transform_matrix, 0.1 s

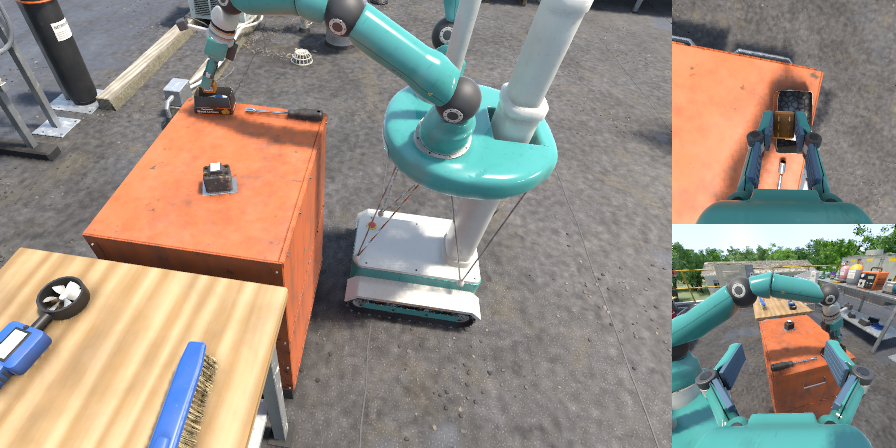R 405 -121 1174, 27 96 -7, 96 -27 2, 96. L 728 139 951, 42 7 -91, 14 -99 -1, 27. Camera 254 1102 1496, 6 -67 -74, -99 -14 5
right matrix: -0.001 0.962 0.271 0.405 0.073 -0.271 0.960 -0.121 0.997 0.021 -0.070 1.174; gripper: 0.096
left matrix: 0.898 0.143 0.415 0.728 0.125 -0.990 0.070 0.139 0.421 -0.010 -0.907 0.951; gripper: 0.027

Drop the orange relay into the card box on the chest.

right matrix: -0.002 0.963 0.270 0.405 0.073 -0.269 0.960 -0.121 0.997 0.021 -0.070 1.174
left matrix: 0.886 0.148 0.439 0.753 0.132 -0.989 0.068 0.129 0.444 -0.002 -0.896 0.952; gripper: 0.017
